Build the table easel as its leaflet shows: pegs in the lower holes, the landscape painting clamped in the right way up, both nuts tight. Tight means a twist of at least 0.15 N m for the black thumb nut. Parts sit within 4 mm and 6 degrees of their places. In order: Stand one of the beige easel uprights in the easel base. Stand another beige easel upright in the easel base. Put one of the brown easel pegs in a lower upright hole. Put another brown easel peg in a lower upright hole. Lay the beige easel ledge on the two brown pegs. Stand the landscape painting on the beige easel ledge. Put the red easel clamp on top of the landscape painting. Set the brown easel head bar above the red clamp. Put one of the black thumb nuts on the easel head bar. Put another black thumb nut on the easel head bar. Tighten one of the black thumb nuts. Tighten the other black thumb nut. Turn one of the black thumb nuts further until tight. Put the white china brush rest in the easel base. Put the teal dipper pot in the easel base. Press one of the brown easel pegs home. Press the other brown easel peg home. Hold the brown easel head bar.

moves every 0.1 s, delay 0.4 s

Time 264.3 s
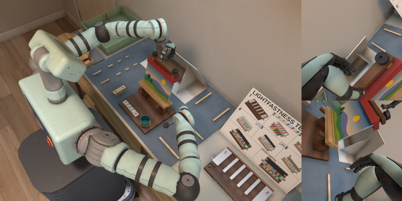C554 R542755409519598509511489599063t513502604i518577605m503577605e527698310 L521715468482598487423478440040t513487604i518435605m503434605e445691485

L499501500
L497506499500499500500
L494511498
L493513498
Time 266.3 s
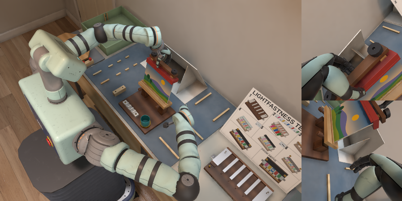C554 R542754409519598509512489599063t513502604i518577605m503577605e527698310 L516722465484598488424479439041t513487604i518434606m504434605e442695489

L500501502m500501500
Li500499500m500499501
L500500501m500498501
L501499502i500499500
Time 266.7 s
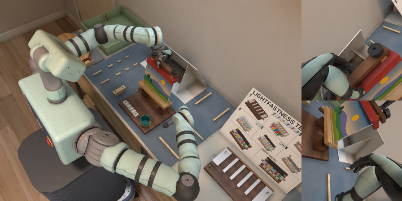C554 R542754409519598509512489599063t513502604i518577605m503577605e527698310 L517723465484598487423479439037t513487604i517437605m504437604e442696489

L501497502i500498500
Lm500499500
hold
hold
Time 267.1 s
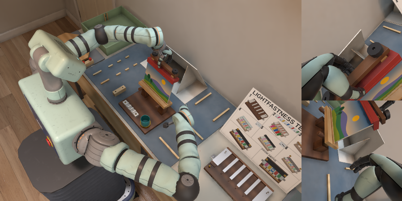C554 R542754409519598509512489599063t513502604i518577605m503577605e527698310 L518723466483598487424479439039t513487604i517436605m504435605e443697488

hold
hold
L497499501
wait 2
L499491501t500501500i500499501m500499500
L500484502t500506500i500493501m500493500
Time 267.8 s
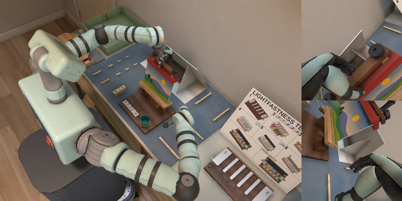C554 R542754409519598509512489599063t513502604i518577605m503577605e527698310 L518723466484598487424479439040t513487604i517435605m504434605e443696488

L497479504t500512500i500488500m500488500
L491476507t500513500i500487500m500487500e497490503
L475474514
L458476519
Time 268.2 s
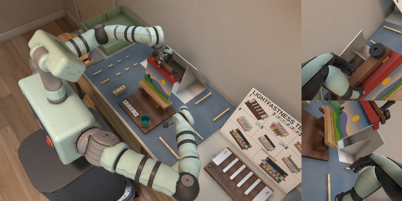C554 R542754409519598509512489599063t513502604i518577605m503577605e527698310 L519720467484598487424479439043t513489604i517432606m504433605e443694488

L447481521
L443488521
L441497519e451499527
L441505516e449504523
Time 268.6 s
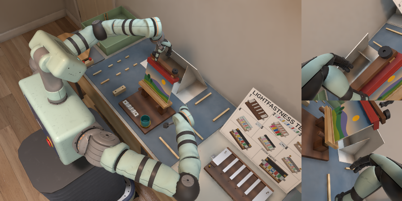C554 R542755409519598509512489599063t513502604i518577605m503577605e527698310 L509710472484598488423480439068t513501605i517419606m503420605e435689495

L440509515e444506520
L441510515e443507515
L447510513
L454508511
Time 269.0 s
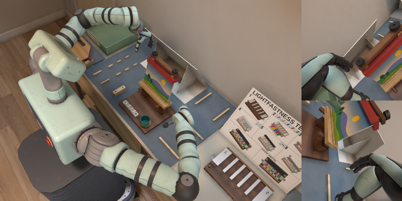C554 R542754409519598509511489599063t513502604i518577605m503577605e527698310 L487708480485598488423481439069t513502604i517419606m503420605e412687507

L468506507
L481503504
L491501501
hold
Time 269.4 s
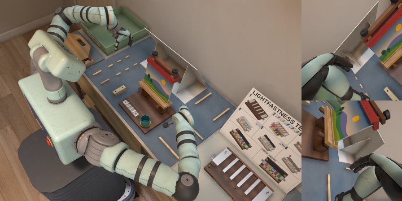C554 R542754409519598509511489599063t513502604i518577605m503577605e527698310 L463713486485598488423480439069t513502604i517419606m503420605e388690512

hold
hold
hold
hold
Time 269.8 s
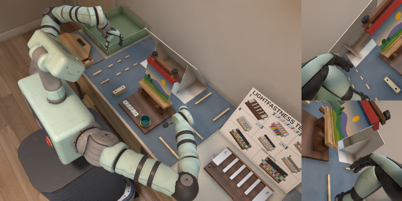C554 R542754409519598509512489599063t513502604i518577605m503577605e527699310 L456714487484598487423479439069t513502604i517419606m503420605e382689512

hold
hold
hold
hold
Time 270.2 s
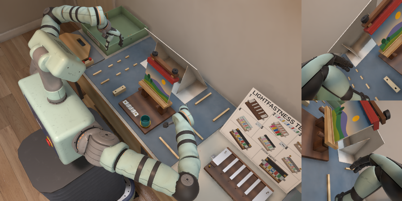C554 R542754409519598509512489599063t513502604i518577605m503577605e527698310 L456714487483598487424479439069t513502604i517419606m503420605e382689512

hold
hold
hold
hold
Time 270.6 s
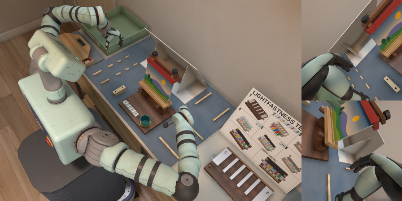C554 R542754409519598509512489599063t513502604i518577605m503577605e527698310 L456714487483598487424479439069t513502604i517419606m503420605e382689512

done
